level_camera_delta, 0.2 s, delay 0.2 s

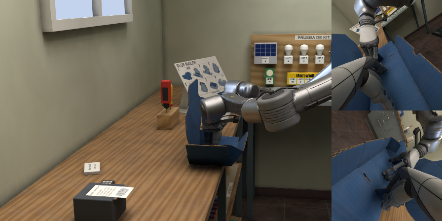R 169 532 1894, -50 86 11, -21 0 -98, 0, tips 18 42 122, 20 56 123, 7 49 68, -11 47 60. L 170 550 1756, -1 100 4, -6 4 -100, 104, tips 9 9 133, 25 -112 135, 7 -113 136, -11 -113 132. Base. Camera 566, -1 21 98, 100 3 0

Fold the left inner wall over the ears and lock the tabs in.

R499512501500500499500t502521491i504482488m500500501r500499500 L500513499497499499499t501496501i500500500m498497500r500501500 B500500500
